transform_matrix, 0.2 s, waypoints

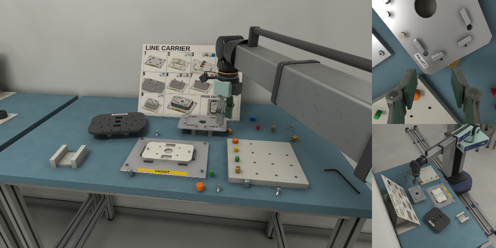R 355 -764 926, 0 1 -100, -51 -86 -1, 45. Base. Camera 385 -22 1279, 12 -88 -46, -99 -14 0
matrix: 0.860 -0.510 0.002 0.355 -0.510 -0.860 0.005 -0.764 -0.001 -0.006 -1.000 0.926; gripper: 0.045
base: 0.000 0.000 0.000

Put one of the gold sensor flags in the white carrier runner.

matrix: 1.000 -0.026 0.001 0.326 -0.026 -1.000 0.007 -0.789 0.000 -0.007 -1.000 0.902; gripper: 0.041
